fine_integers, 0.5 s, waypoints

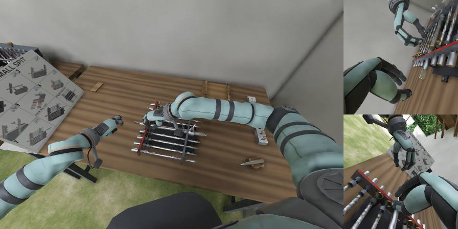R 437 -30 132, 10 21 -97, 45 86 23, 7, tips 13 32 103, 17 50 104, 3 51 104. L 467 103 138, 54 -19 -82, -47 74 -48, 18, tips 12 -24 104, 17 -54 105, 3 -55 105. Base. Camera 109 -20 613, 60 -17 -78, -25 -97 2
43699,-2965,13230,7384,29858,3499,668,1327,3152,10267,1735,5048,10400,322,5113,10425,46741,10328,13817,-8464,24733,-5069,1834,1237,-2385,10402,1739,-5437,10507,322,-5520,10505,0,0,0

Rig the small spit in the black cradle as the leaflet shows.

51000,-5248,13192,8743,30172,214,1326,1261,2651,10487,1735,5250,10546,319,5223,10569,47019,6721,14249,-4056,27029,-3839,1859,1223,-2371,10401,1741,-5481,10478,324,-5503,10498,-4,10,0
